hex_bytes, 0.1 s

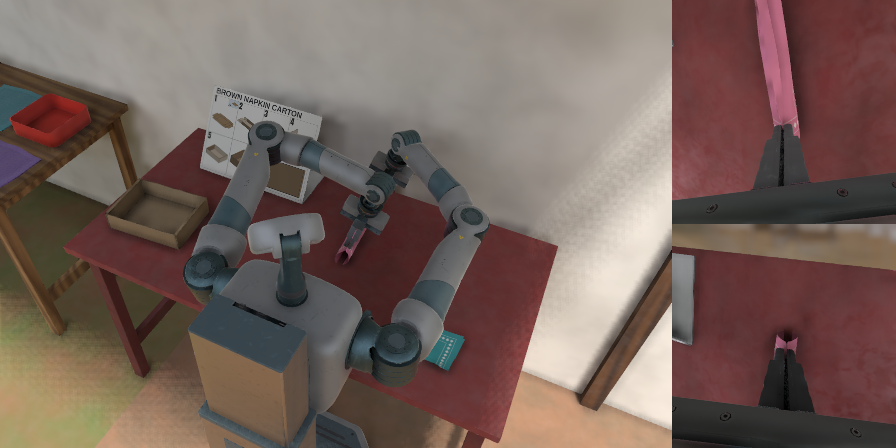R 155 1278 1412, -27 96 12, 87 30 -39, 2. L 66 1277 1209, -27 95 12, 87 30 -38, 2. Base. Camera 2158, 1 70 71, 100 -2 0

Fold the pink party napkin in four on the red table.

80085A82188F8077FDFFF80085C81A87B7F7802FFF800800800
